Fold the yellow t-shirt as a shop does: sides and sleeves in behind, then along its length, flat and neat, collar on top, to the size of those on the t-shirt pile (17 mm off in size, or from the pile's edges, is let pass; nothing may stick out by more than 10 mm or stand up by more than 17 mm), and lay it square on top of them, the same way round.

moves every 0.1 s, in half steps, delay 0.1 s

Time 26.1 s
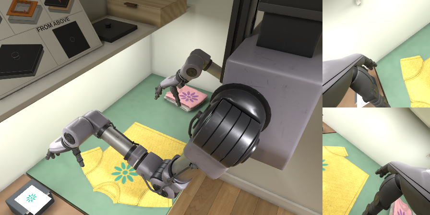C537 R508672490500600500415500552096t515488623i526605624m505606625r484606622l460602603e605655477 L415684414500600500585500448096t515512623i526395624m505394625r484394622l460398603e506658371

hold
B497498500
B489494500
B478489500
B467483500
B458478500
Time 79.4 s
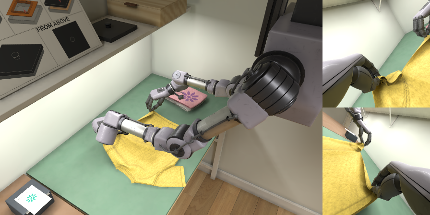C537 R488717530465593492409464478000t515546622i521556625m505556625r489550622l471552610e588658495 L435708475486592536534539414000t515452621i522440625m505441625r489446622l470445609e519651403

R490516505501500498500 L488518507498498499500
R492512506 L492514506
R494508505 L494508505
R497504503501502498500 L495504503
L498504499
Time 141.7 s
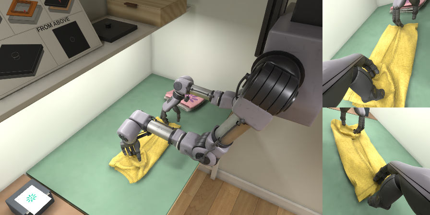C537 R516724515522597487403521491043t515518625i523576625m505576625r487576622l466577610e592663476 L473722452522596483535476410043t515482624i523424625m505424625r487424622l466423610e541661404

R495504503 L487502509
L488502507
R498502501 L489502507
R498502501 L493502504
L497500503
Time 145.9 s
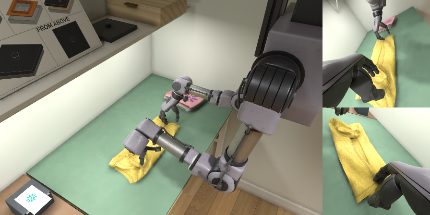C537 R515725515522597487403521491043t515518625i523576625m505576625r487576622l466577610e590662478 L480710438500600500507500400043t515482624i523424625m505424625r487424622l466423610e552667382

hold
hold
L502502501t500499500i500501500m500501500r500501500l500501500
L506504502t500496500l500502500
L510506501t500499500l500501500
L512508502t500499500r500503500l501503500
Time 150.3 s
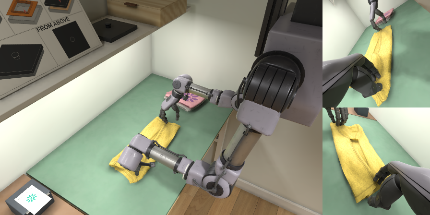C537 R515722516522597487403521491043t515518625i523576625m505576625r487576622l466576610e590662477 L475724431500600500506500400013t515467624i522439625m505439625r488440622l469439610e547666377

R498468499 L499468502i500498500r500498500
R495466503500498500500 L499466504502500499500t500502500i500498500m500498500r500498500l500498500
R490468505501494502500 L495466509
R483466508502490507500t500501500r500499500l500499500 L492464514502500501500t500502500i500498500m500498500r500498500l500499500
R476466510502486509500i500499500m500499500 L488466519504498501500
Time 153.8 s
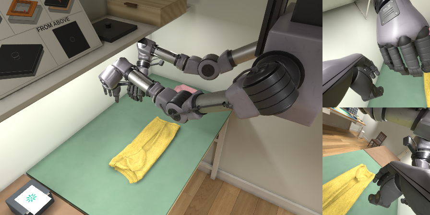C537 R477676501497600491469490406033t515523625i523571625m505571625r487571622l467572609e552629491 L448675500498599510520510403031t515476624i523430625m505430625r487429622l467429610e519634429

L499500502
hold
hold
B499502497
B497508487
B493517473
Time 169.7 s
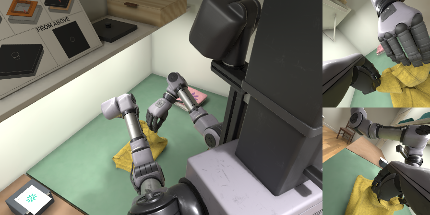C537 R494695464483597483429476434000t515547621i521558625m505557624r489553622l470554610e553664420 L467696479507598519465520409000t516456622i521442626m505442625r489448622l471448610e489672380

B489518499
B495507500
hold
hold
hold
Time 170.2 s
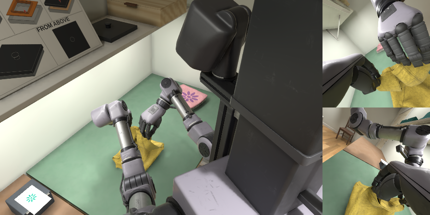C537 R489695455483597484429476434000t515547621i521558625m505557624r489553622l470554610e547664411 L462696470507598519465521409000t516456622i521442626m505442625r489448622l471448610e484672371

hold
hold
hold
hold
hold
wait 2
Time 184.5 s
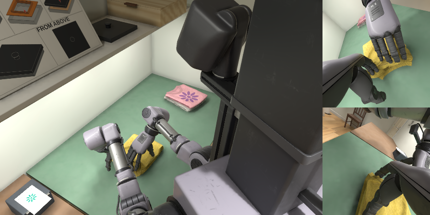C537 R481724444497600498428497430096t515490623i525600626m505604625r484604622l461599605e539670398 L448722439494598483464482408057t515489624i524418626m505417625r486417622l464417610e481684360

R500492500499500502500 L500494500502500499500
R500488500 L500490500
R504486501498500501500 L499490498502500499500
R503484503498502501500t500500501m500499500 L501486498504500499500
R505482506497502503500 L501486498505500497500
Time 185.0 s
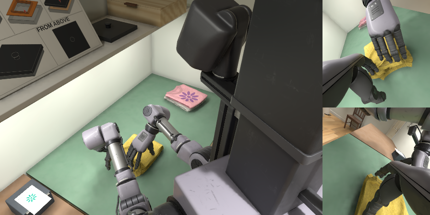C537 R481721444496600497428495431096t515490623i525600626m505604625r484604622l461599605e539671398 L448720439494599486464485408057t515489624i524418626m505417625r486417622l464417610e481684359

R505482504497502503500t500501500i500503499r500499500 L501484496505500497500
R505482506498504501500 L499482496505500497500
R507486506498506499500t500501500m500499500l500501500 L501484498505500497500
R510486507500508500500 L501482498504500499500
R516486509500510500500i500502499m500499500r500499499 L501480496504500499500
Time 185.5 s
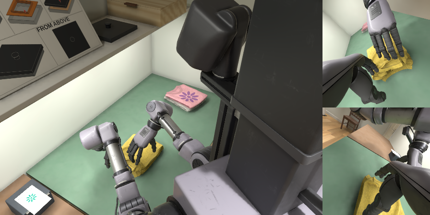C537 R483716446494600495425493434095t515491624i525600626m505603625r484603622l461599605e541672398 L448715439496600491464490407057t515489624i524418626m505417625r486417622l464417610e481686357

R519486512500512500500 L502480494505500497500
R523486515499516502500t500501500i500502499m500499500r500499500l500499500 L499480496505498497500
R525488516499518502500 L501480496505498497500
R528488517498520499500t500501501m500498500r500499500l500501500 L502480494505498497500
R532488520498524499500l501498502 L502478492505498497500
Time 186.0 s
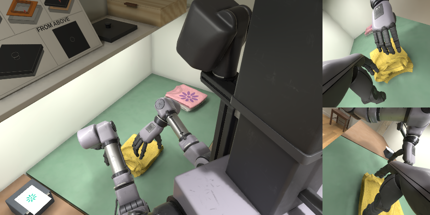C537 R488713450493600496417492445092t515492624i525597627m505602625r484602622l461599605e545676397 L448710438498600495465495407057t515489624i524418626m505417625r486417622l464417610e480687356

R535488521500528500500t500502500m500498500r500498500l500499501 L502476492505496497500
R535488521500528500500t500503500i501506498m500499500 L502478492505496497500
R539488522500530500500t500508501i500503499m500498500r500498500l500499500 L502478492504496499500
R537488522499530502500t500501500i500504499 L502478494504496499500
R541490523500532500500i500501499m500498500r500498500 L502476492505496497500
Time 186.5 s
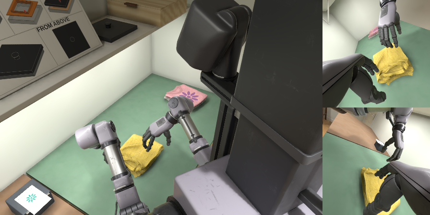C537 R498710455492600497405491468086t515497625i525597627m505599625r485599622l461597606e552682396 L449704436500600500468500405057t515489624i524418626m505417625r486417622l464417610e481688355

R539492522500532500500 L502478492505496497500
R539492522500534500500t500500499m500498500r500498500l500499501 L500478492504496499500
R541490523500534500500t500502500i500502499m500499500 L502478492504496499500
R539492522500534500500t500508501i500499500m500497500r500498500 L504480495504496499500
R537492522500534500500t500501500m500499500l500502499 L504480495504496499500
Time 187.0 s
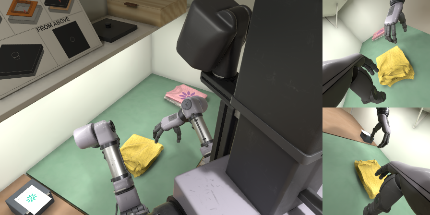C537 R509707462491600500400491499086t515497624i525599626m505597625r485597622l462596606e561688394 L450698434501600505471505404057t515489624i524418626m505417625r486417622l464417610e481689353

R536494519500534500500t500501500i500499500r500498500l500501500 L502480494504496499500
R535494517500532500500t500504500i500498500m500499500r500499500l500498501 L502482494502496499500
R533496516500532500500t500500499i500500499r500499500l500499501 L504484495502496499500
R531496515500532500500t500499500i500497500m500498500r500499500l501497501 L504482495
R530498513500530500500t500501500i500499500r500498500 L504484495502498499500
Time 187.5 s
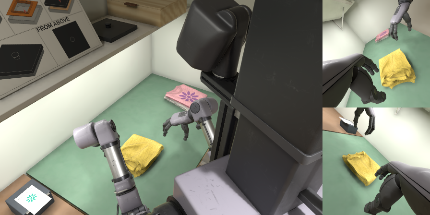C537 R519705467491600502406491533080t515501624i525597625m505595625r485595622l462593607e568693391 L451692432502600508475509404057t515489624i524418626m505417625r486417622l464417610e482689353

R527498514501530498500t500499500i500497500m500498500 L503484497504498499500
R525498514501530498500t500501500i500497500m500498500r500498500l500501500 L505484497502498499500
R526498512501530498500t500503500i500498500 L504484495502496499500
R526498512501532498500t500502500i500499500l500501500 L504482495
R526498512499532498500t500502500i500499500r500498500 L504484495502498499500
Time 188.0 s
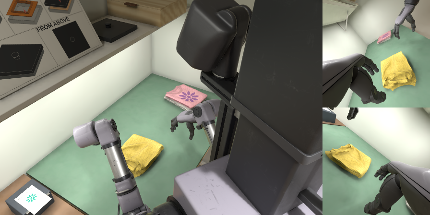C537 R527705471493600505419492558075t515503624i525593625m505593625r485593622l463591608e570695388 L452688431503599511478512403057t515489624i524418626m505417625r486417622l464417610e483689353

R527498514499532498500t500506500i500496500m500498500r500498500 L503484497502498499500
R527498514499534498500t500501500i500498500r500498500 L503484497502496501500
R526498512499534498500t500502500m500499500r500498500l500499500 L506484495502496501500
R524498511499532498500t500499500i500499500m500498500 L506484495502498499500
R524498511496534499500i500497500m500497500r500498500l500499500 L503484497502498499500
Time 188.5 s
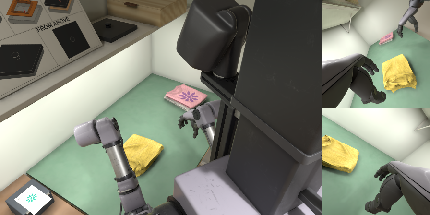C537 R533704474496600505439494579070t515505624i524590625m505591625r485590622l463588609e569696386 L453684430503599513480514403057t515489624i524418626m505417625r486417622l464417610e485689354

R524500511496534499500t500504500i500498500m500499500r500498500 L503486497502496501500
R526498512497534497500t500501500m500499500r500499500l500502499 L505486497502496501500
R524498511497534497500t500502500i500499500m500499500r500498500 L506488495502498499500
R522498511497534497500t500505500i500496500m500497500r500498500l500502499 L503486497
R521500508496534499500t500501500i500498500r500498500 L501488496502498501500
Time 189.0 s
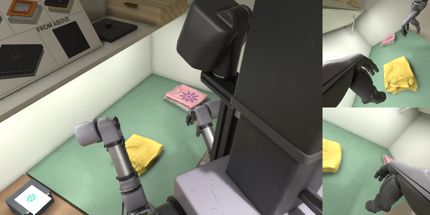C537 R540704477499600502467498594066t515507624i524588625m505589625r486588622l464584610e568695386 L454680429503599516483516403057t515489624i524418626m505417625r486417622l464417610e486689355

R521500508496534499500t500502500m500499500r500498500l500502499 L503488497
R519500506496534499500t500499500i500499500m500498500l500502499 L505492497
R517498505496534499500i500498500m500497500r500498500l499503499 L502492499501498498500
R515500505496534499500t500504500m500499500l499502498 L501492498
R516500503496534499500t500501500m500499500l499505499 L502492499
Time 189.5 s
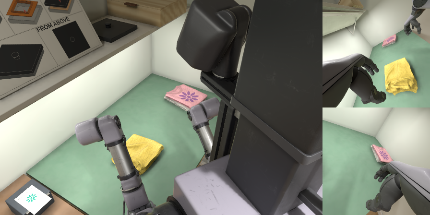C537 R545704478499600499499501600061t515509624i524585625m505585625r486585622l465582611e565694387 L454677429503599517485517403057t515489624i524418626m505417625r486417622l464417610e487688355

R515500500498532499500t500502500i500499500r500498500l500501499 L502494499
R515500500498532499500t500505500i500496500m500497500l500499499 L502496499
R513500500496532501500t499500500i500498500m500498500l500499499 L501496498
R511500499496532501500t500504500i500498500r500498500l500498499
R511500499496532501500t500498500m500499500l500499500 L500498500
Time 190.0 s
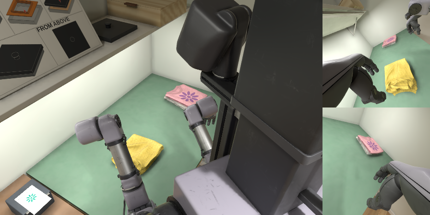C537 R549704478498600496529505596054t515513624i524582625m505583625r486583622l464584609e563692388 L455676428503599517485517403057t515489624i524418626m505417625r486417622l464417610e487688356

R511500497496532501500t500499500m500498500l500498500 L501498498
R511500499498532501500r500499500
R511500499498532501500t500501500m500499500r500499500l500499500 L502498501
R511500499498532501500t500505500i500497500 L502498499
R511500499496532501500t500501500i500499500m500499500r500499500l500499500
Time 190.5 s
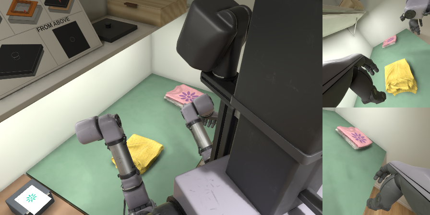C537 R552704478495600494556508582053t515513624i524581625m505581625r486581622l465582609e561690391 L455675428503599517485517403057t515489624i524418626m505417625r486417622l464417610e488687356

R509500497496532501500t500502500i500498500r500499500
R509500497497532503500t500499500m500498500r500498500l500498500 L500498500
R509500498497532503500
R509502498497530503500
R507502498498528501500m500499500
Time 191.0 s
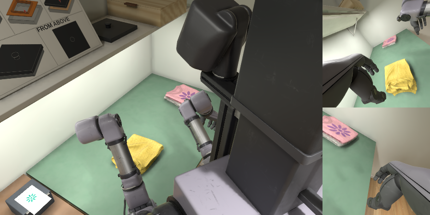C537 R554704477490599493578512561050t515515624i523579625m505579625r486579622l465580609e561688394 L455675428503599517485517403057t515489624i524418626m505417625r486417622l464417610e488687357

R507500498498524501500t500501500i500499500r500499500 L501500498
R505500497499520502500
R502500499499514502500
R501500498499510502500
R502500501
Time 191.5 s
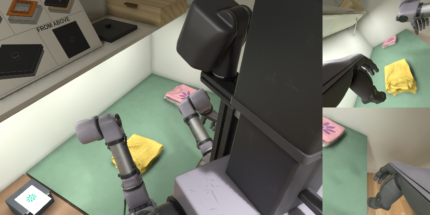C537 R555704477487599494588514546048t515515624i523578625m505579625r486579622l465580609e561686397 L455675428503599517485517403057t515489624i524418626m505417625r486417622l464417610e488687357

R502500501500502500500
hold
R498500499
hold
B501499503
B501495512
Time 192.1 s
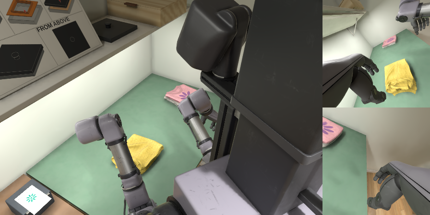C537 R555704477487599494589514544048t515515624i523578625m505579625r486579622l465580609e561686397 L455675428503599517485517403057t515489624i524418626m505417625r486417622l464417610e488687357

B503491525
B504486538
R500500500 B506482551
B507478561
B508476567
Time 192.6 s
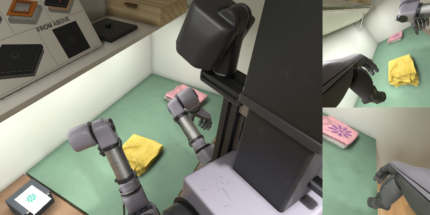C537 R540704482488599492582514556048t515515624i523578625m505579625r486579622l465580609e556686403 L447675420501599517498517402057t515489624i524418626m505417625r486417622l464417610e488687354

B509474571
B509473575
B509474573
B509476570
B508478563
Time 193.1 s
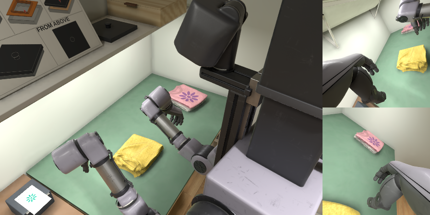C537 R503704485491599489562514577048t515515624i523578625m505579625r486579622l465580609e540686415 L432675399496598517527517405057t515489624i524418626m505417625r486417622l464417610e491687347

L498500499499500502500 B506481554
L500500500 B505485543
B503489530
B502494516
hold
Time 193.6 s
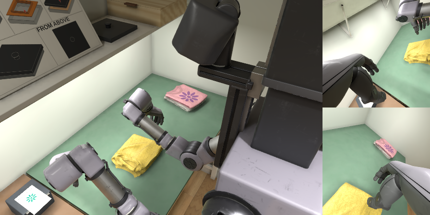C537 R485704482493599488551514585048t515515624i523578625m505579625r486579622l465580609e533686418 L427675387493598516540518410057t515489624i524418626m505417625r486417622l464417610e493687345

hold
hold
hold
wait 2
R500504500
R500508500
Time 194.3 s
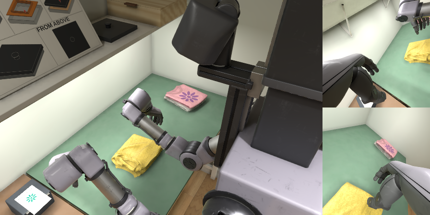C537 R485704482492599488550514585048t515515624i523578625m505579625r486579622l465580609e532686418 L427675387493598516540517410057t515489624i524418626m505417625r486417622l464417610e493687345

R502514501
R502522501
R504530501500502500500
R504536499
R504538501
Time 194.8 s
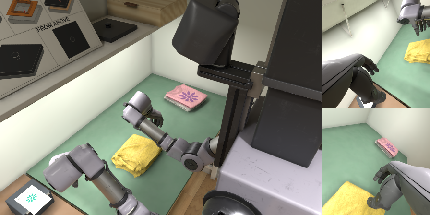C537 R485709483492599488551514585048t515515624i523578625m505579625r486579622l465580609e534688418 L427675387493598516540517410057t515489624i524418626m505417625r486417622l464417610e493687345

R502538501498502499500
R502536501
R502534501
R502532499
R502528499
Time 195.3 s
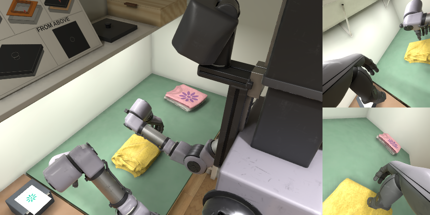C537 R486719483493599487552515584048t515515624i523578625m505579625r486579622l465580609e537690417 L427675387493598516540517410057t515489624i524418626m505417625r486417622l464417610e493687345

R500526500
R500524500
R500520500
R502518501
R500514500
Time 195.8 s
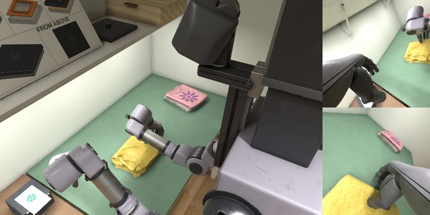C537 R486726482493599487552515584048t515515624i523578625m505579625r486579622l465580609e539691416 L427675387493598516540517410057t515489624i524418626m505417625r486417622l464417610e493687345

R500510500
hold
R500502500
hold
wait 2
R500502500502500499500
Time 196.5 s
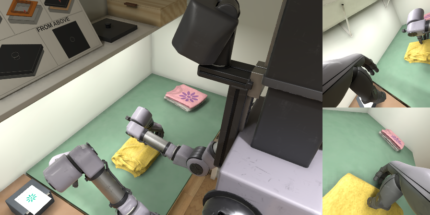C537 R486728482492599487552515584048t515515624i523578625m505579625r486579622l465580609e539691416 L427675387493598516540517410057t515489624i524418626m505417625r486417622l464417610e493687345

R500502500505500497500t500501500i500498500m500498500r500498500l501498500
R499502498505500497500t500503500m500499500r500496500l501495500
R497502495t501508499i500496500m500498500r501494500l501494500
R497502495t500502500m500498500r500498500l501498500
R497502495t500503500r500498500l500498500
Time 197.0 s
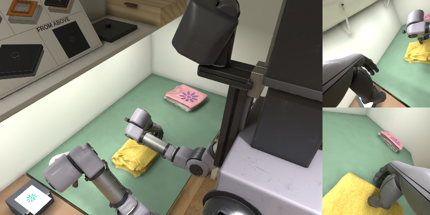C537 R486728482494599490552511585041t515520624i523575625m505577625r487574622l466574609e539692415 L427675387493598516540517410057t515489624i524418626m505417625r486417622l464417610e493687345

Rt500510498i500494499m500496499r500496500l501496500
R499500496t500502500i500497500m500497500r500497500l501497500
R497500495498500501500t500502500i500497500m500495500
Rt500501500i500499500m500499500r500497500l501497500
R499500498498500501500t500499500r500499500l500499500
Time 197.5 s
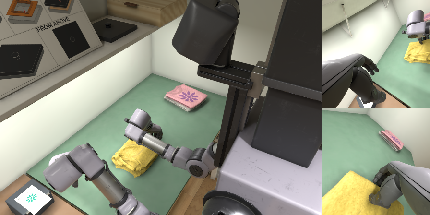C537 R485729481493599489552513584033t515524624i523571625m505572625r487571622l467571609e538692414 L427675387493598516540517410057t515489624i524418626m505417625r486417622l464417610e493687345

R499500498498500501500t500502500i500496500m500497500r500496500l501497500
R497500497497500503500t500502501
R497500497497500503500i500496501m500496501r500496500l501496500
R499500496495500503500t500503500i500497500m500496500
R499500496t500504500i500496500m500495500r500496500l501496500
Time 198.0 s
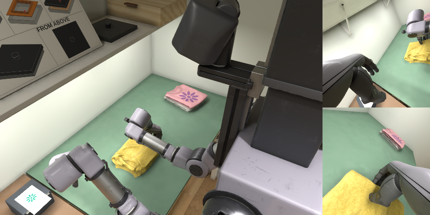C537 R485729480491599487552516584026t515527624i522567626m505568625r488566622l468567609e538691414 L427675387493598516540517410057t515489624i524418626m505417625r486417622l464417610e493687345

R497500497495500503500t500504500i500496500m500495500
R497502497495500503500t500509498i500494499m500498499r500495500l501495500
R499500498495500503500t502520493i499488496m500495498r500495500l501495500
R499500498494500505500t503528489i499484494m500493497r500495500l501495500
R499500498492500506500m500493498
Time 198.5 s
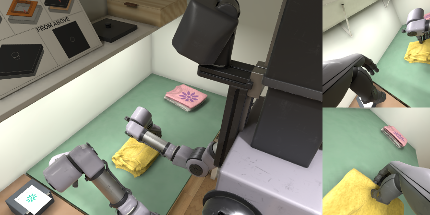C537 R484728479488598482551522583003t516541621i521557624m505561624r488559622l469560609e539691415 L427675387493598516540517410057t515489624i524418626m505417625r486417622l464417610e493687345

R499502498490500505500t502517492r500498500
R499500498490500505500t502518492i499487496m500495499r500498500l500498500
R499500498490500505500m500494498r500497500
Ri499486495l500498500
R500500500498500501500t503520491i499485494m500494498r500497500l501497500
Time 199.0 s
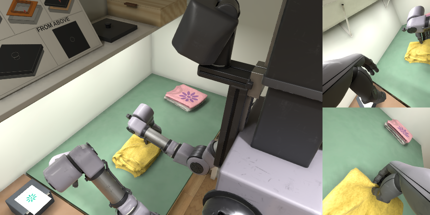C537 R484728478484595474550530581001t516542621i521558625m505559624r488557622l470557609e540691418 L427675387493598516540517410057t515489624i524418626m505417625r486417622l464417610e493687345

R499500498m500494498
Rr500498500
Ri499484494
Rm500493497r500498499
Rt503521490m500493498
Rl500499500
Ri499484494
Rt503522490i499483494m500493497r500498500
Rl500499500
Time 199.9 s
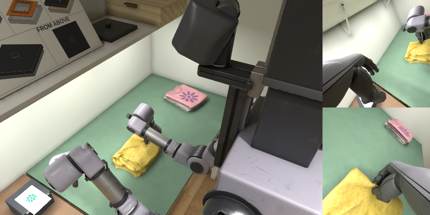C537 R484728478484595474550531581001t516542622i521557625m505558625r489553622l471554609e540691418 L427675387493598516540517410057t515489624i524418626m505417625r486417622l464417610e493687345

Rm500493497
Rt503523489i499483493m500492497r500498500l500499500
Rl500499500
Rt503524489i499482493
Rl500499500
hold
Rr500498500l500499500
Rt503525488m500492496
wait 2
R500500500m500492497
R500498500
R500494500
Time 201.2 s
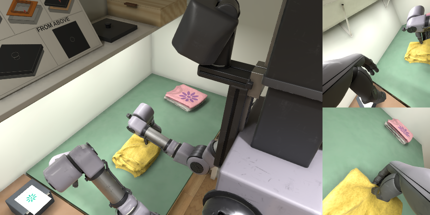C537 R484728478484595474550531581000t515542623i521557626m505557625r489551622l471552609e540691418 L427675387493598516540517410057t515489624i524418626m505417625r486417622l464417610e493687345

R499490498i498481492
R499484498502500499500
R499478498
R499476498502500499500m500491496
R499474498502500499500
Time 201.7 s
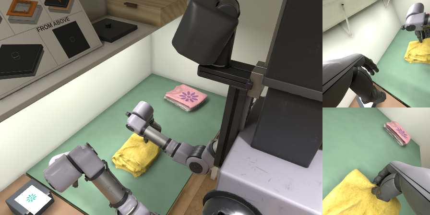C537 R484724478484595475550530581000t515542623i521557626m505557625r489551622l471552609e539691417 L427675387493598516540517410057t515489624i524418626m505417625r486417622l464417610e493687345

R497472497503500497500
R497470497503500497500
R497468497505500497500l500499500
R497468495505500497500
R496466493505500497500
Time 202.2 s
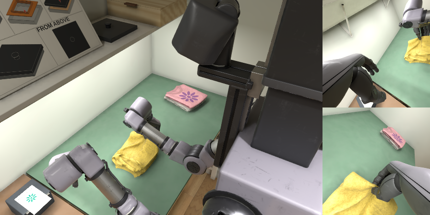C537 R483716477487597478551525582000t515542623i521557626m505557625r489550622l471551609e536689416 L427675387493598516540517410057t515489624i524418626m505417625r486417622l464417610e493687345

R497466495506500495500
R497466495506500495500
R495470494505500497500
R495474494505500497500
R499480498505500497500
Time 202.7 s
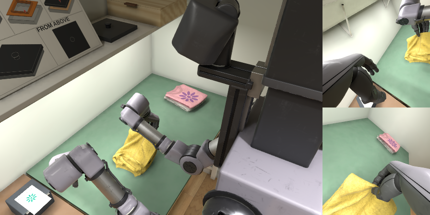C537 R482707475490598484552519583000t515542623i521557626m505557625r489550622l471551609e531687414 L427675387493598516540517410057t515489624i524418626m505417625r486417622l464417610e493687345

R499488498
R499492498
hold
R500498500
hold
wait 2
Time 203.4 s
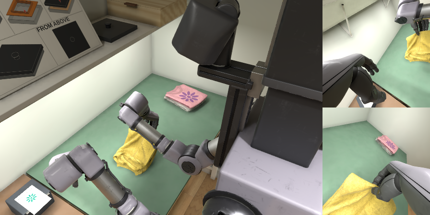C537 R482705475491598485552518584000t515542623i521557626m505557625r489550622l471551609e530686413 L427675387493598516540517410057t515489624i524418626m505417625r486417622l464417610e493687345

hold
R501498502501500498500
R501494502502500499500
R501490504502498499500
R503484505503498497500
R504478507505500497500
R504474507507498498500
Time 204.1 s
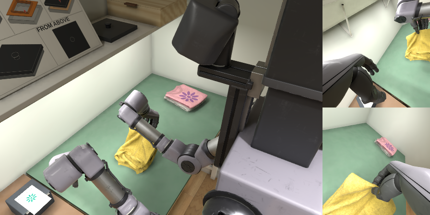C537 R483702476493599487551515585000t515542623i521557626m505557625r489550622l471551609e530686414 L427675387493598516540517410057t515489624i524418626m505417625r486417622l464417610e493687345

R506470508507496496500
R507468511508496494500
R507468511508496494500
R505468510507494496500
R505468510507494496500
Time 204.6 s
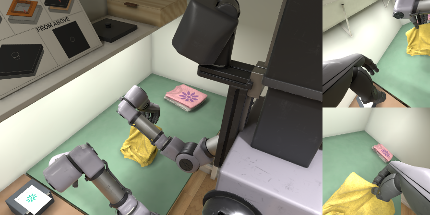C537 R484694479497600494549507587000t515542623i521557626m505557625r489550622l471551609e528684415 L427675387493598516540517410057t515489624i524418626m505417625r486417622l464417610e493687345

R505468510509494497500
R504468507509494497500
R504470507508494494500
R504470507508492494500
R503468509509490497500
